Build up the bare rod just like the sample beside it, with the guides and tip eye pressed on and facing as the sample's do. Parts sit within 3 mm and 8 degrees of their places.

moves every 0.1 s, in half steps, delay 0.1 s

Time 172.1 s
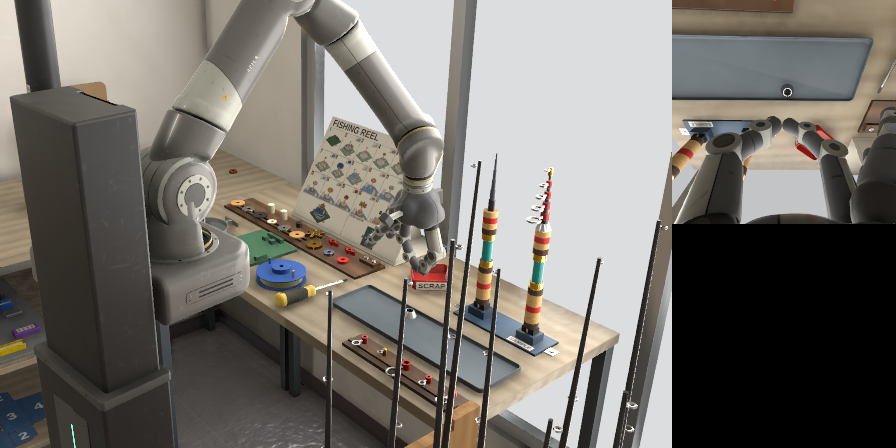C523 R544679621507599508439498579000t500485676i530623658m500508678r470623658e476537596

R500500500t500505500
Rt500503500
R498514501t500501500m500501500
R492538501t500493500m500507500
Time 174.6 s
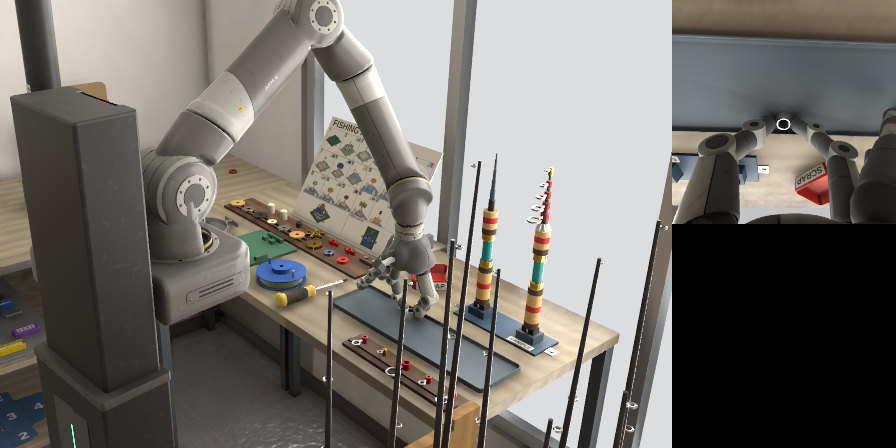C523 R541705621507600506437500578021t500475676i530624657m500520679r470624657e486551606

Rm500494499
Rt500504499m500496499
Rt500507497i500495504m500491496r500496504
Rt500511496i500493506m500486494r500493506
Ri500493506
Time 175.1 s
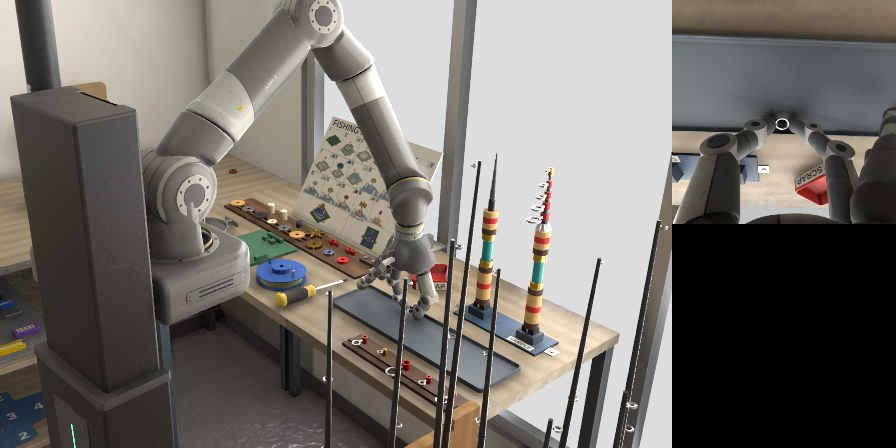C523 R541705621507600506437500578016t500477677i530624658m500516678r470624657e486551606

R496500502t500511496i500492506r500492506
R496484502i500492506m500487495r500492506
R500464500t500511496i500492506r500492506
R502444499i500492505r500492505
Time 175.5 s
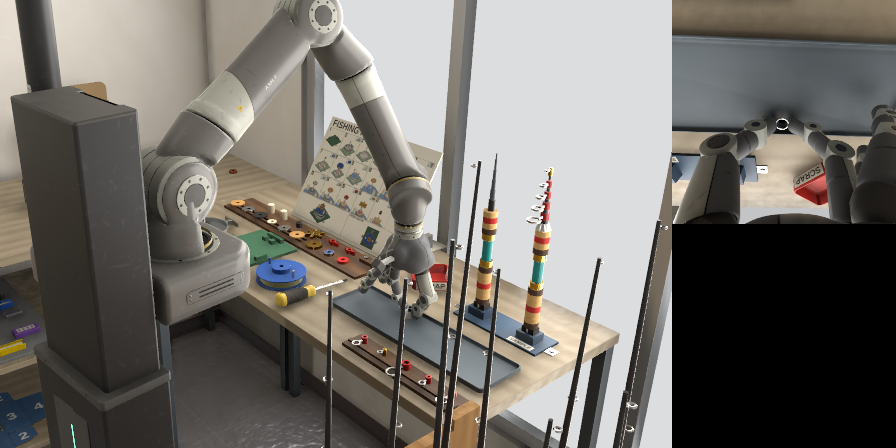C523 R540704621506600506437499578014t500478676i530614665m500515678r470615665e485551605

R506428500i500492505r500492505e466460481
R512416497i500492505r500492505e464456476
R519410494i500492505r500492505e464458476
R526406494i500493504r500492504e468462474
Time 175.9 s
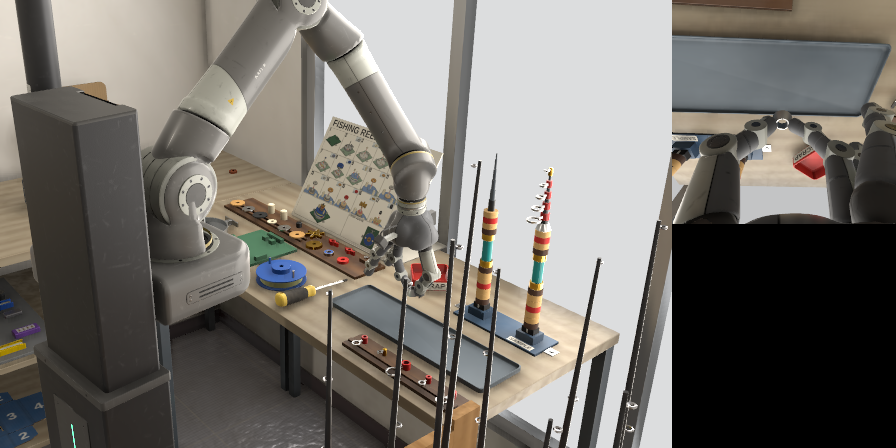C523 R541691621507600507437499578014t500478676i530606671m500515678r470607670e478542601

R530406494e472468473
R533406491
R533406491r500496501
R533406491
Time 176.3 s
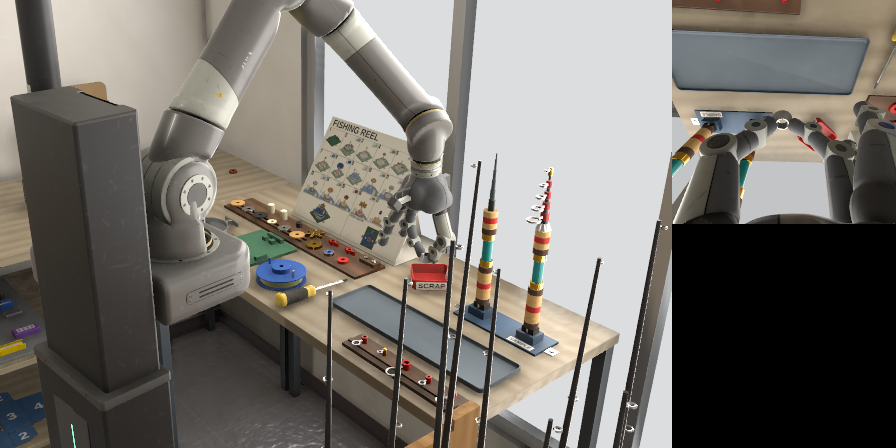C523 R548668619507600507437499578014t500478676i530599675m500515678r470598675e471534595

R531406492
R532406493
R532406493
R533408491e499488477
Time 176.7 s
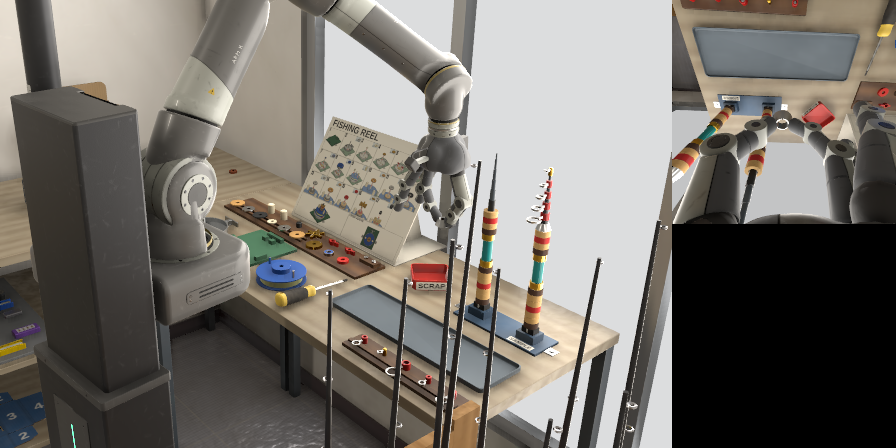C523 R555646617507600507437499578014t500478676i530599675m500515678r470594676e467530590

R533406491
R533406491
R533408495
R540416503
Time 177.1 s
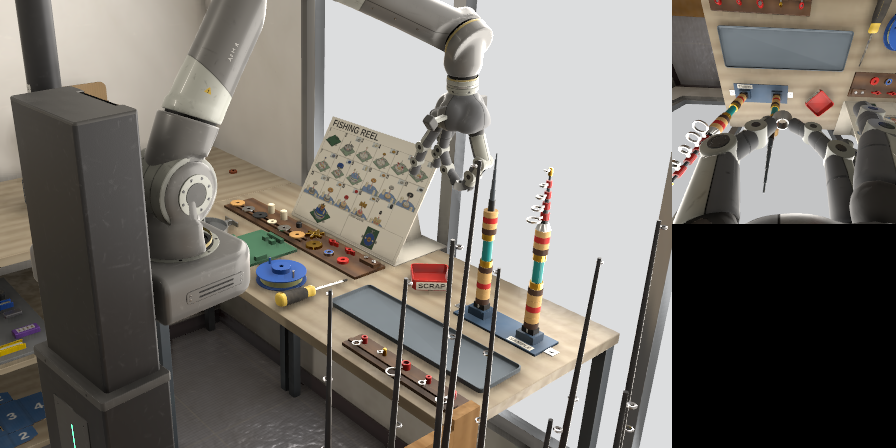C523 R562625615506600506437499578014t500478676i530599675m500515678r470594676e467527585

R550430512
R556454527
R558478537
R549496534
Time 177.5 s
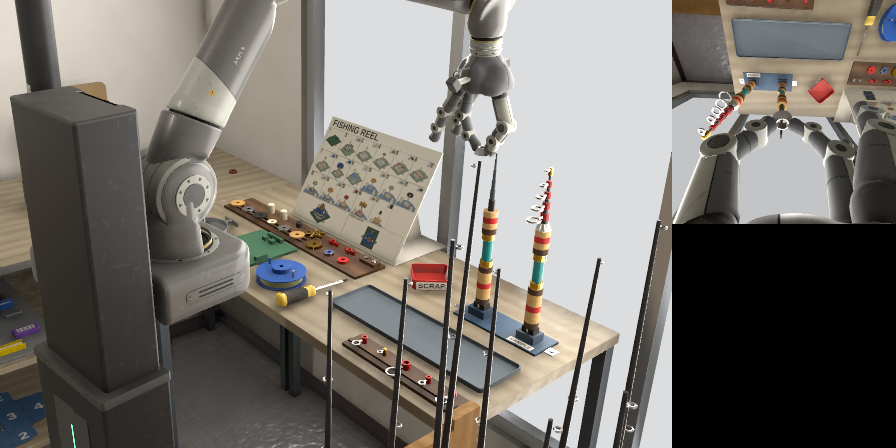C523 R572610618506600506437499578014t500478676i530599675m500515678r470594676e473531587

R535504527
R516504513
R504502505
hold
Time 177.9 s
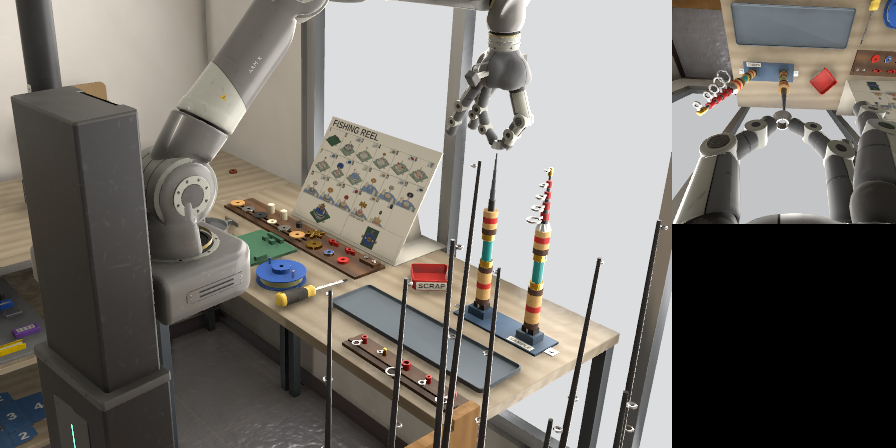C523 R580609623506600506437499578014t500478676i530599675m500515678r470594676e481538591

hold
R499516503
R497532503
R497544503
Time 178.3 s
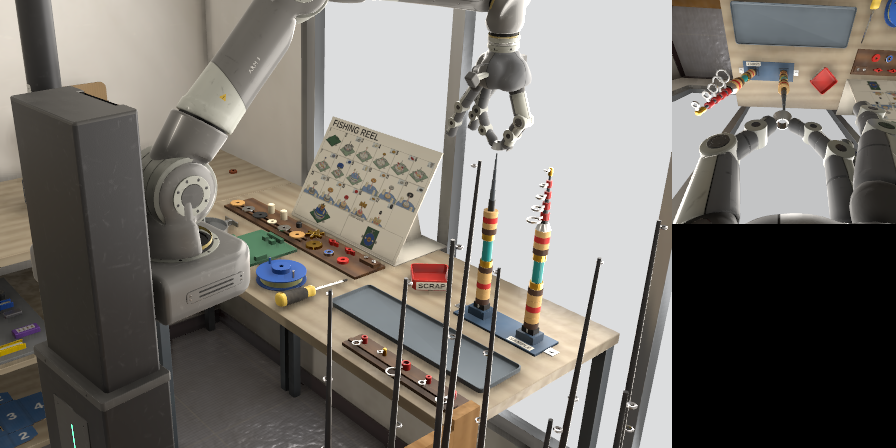C523 R580611623506600506437499578014t500478676i530599675m500515678r470594676e481538591

R498550501
R499558498e505506502
R500564500
R502566499
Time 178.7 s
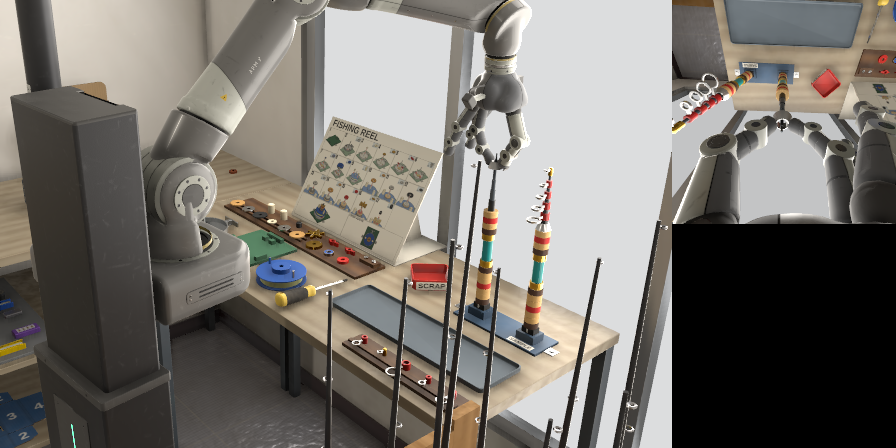C523 R580620624506600506437499578014t500478676i530599675m500515678r470594676e481539593

R500566500
R498560501
R500550500
R499540498
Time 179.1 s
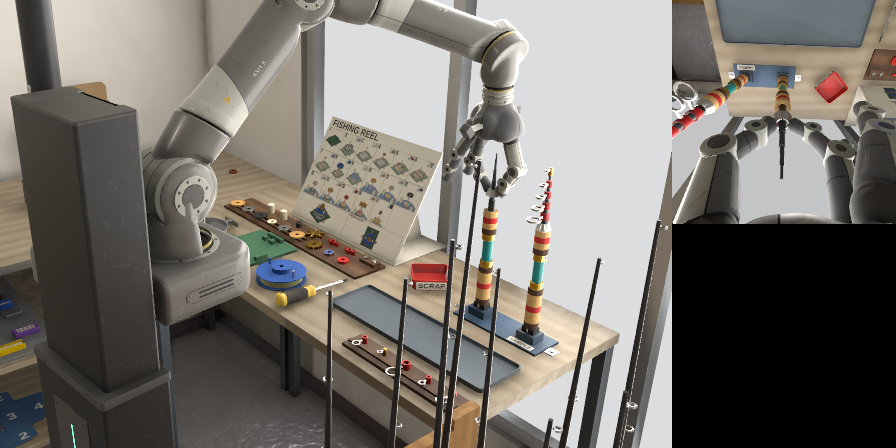C523 R580635624506600506437499578014t500478676i530599675m500515678r470594676e483542595

R500528500
R500512500
R500502500
hold
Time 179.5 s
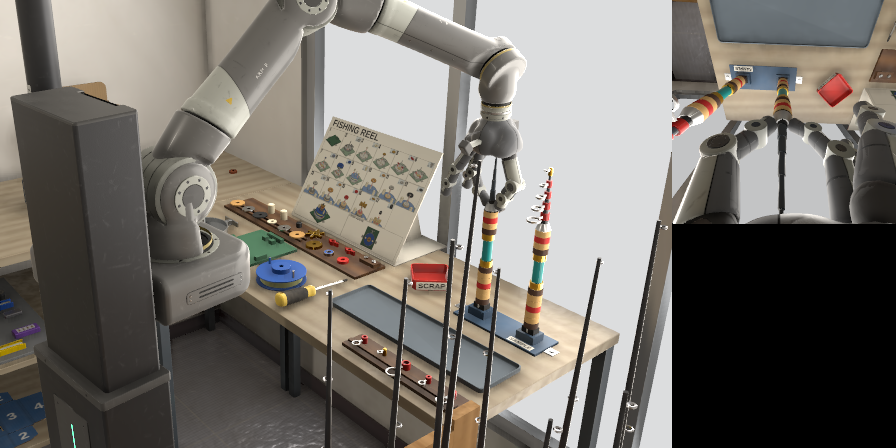C523 R580642624506600506437499578014t500478676i530599675m500515678r470594676e484543597

hold
R500500500t500505498m500493497
Rt500501500m500499500
Rt500498500m500501500
Rt500497500m500502500
Rt500496500m500503500
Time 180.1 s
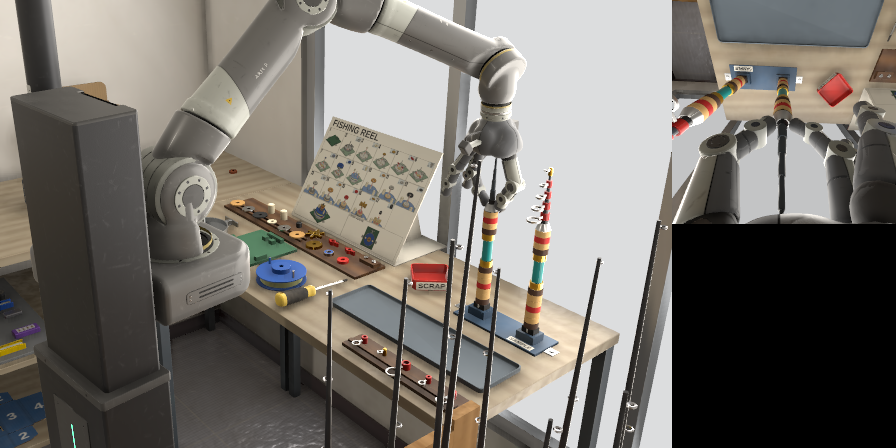C523 R580643624506600506437499578016t500477676i530599675m500517678r470594676e484543597

Rt500493500i500507496m500509500r500509496
Rt500495500i500515491r500519490
Rt500498500i500520487r500518490
Ri500518487r500516490
